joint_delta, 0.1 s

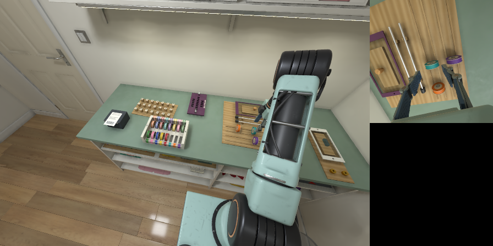R joints 8 54 -19 83 25 42 54, 599 -195 900, 10 0 -100, -100 1 -10, 66. Torso joints 434. Base. Camera -5 150 1564, 61 13 -78, 20 -98 0

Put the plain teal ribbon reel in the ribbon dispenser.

R507508502492502494495500
